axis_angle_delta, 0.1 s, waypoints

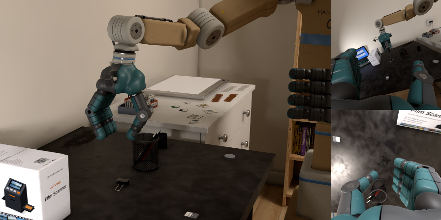R 655 -555 904, 10 -5 -99, 14 -99 6, 45, tips 0 -37 181, 43 34 184, 14 34 184, -14 34 184, -43 34 184. L 627 -90 1024, 4 -100 -7, -92 -1 -40, 156, tips 0 97 180, 43 -93 183, 14 -93 183, -14 -93 183, -43 -93 183. Camera 1678 13 1282, -89 -38 -27, -39 92 0

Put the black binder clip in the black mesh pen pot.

right position: -0.1 0.0 -3.9; rotation: -0.97 0.14 -0.21 0.4; gripper: 4.6; thumb: 0.0 0.0 0.0; index: 0.0 0.0 0.0; middle: 0.0 0.0 0.0; ring: 0.0 0.0 0.0; little: 0.0 0.0 0.0
left position: 0.0 0.0 -3.8
